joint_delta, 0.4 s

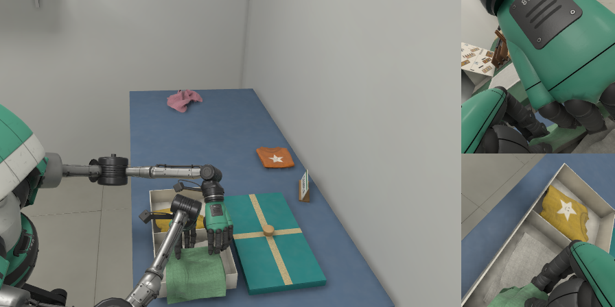R joints 86 17 -71 83 87 -82 -28, 497 51 122, 0 -22 -98, -2 98 -22, 0, tips 15 36 125, 21 50 125, 6 51 126, -13 48 122, -28 49 109. L joints 76 26 -53 65 102 -77 -60, 600 51 121, 0 -22 -98, -3 98 -22, 0, tips 16 -37 124, 22 -51 126, 5 -50 126, -13 -47 121, -27 -49 110. Torso joints 209. Base. Camera 422 -808 990, 20 83 -52, 98 -20 7

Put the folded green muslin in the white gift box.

R489428474435468523505500t507542476i498477488m499486492r500500500l500500500 L458535523490519491439500t504459477i495526486m500513493r500500500l500500500 B500500500
